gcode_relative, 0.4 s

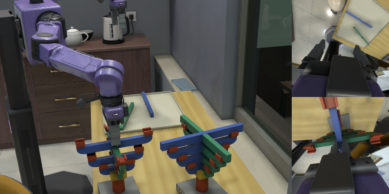R 108 -836 218, 0 0 -100, -15 -99 0, 15. L 421 -54 402, 0 0 -100, 0 -100 0, 94. Base. Camera -189 -1789 772, 36 85 -39, 91 -41 -4

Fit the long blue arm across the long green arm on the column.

T1 G91 G1 X0.6 Y-1.4 Z-11.4 A0.0 B0.0 C0.0 S0.0
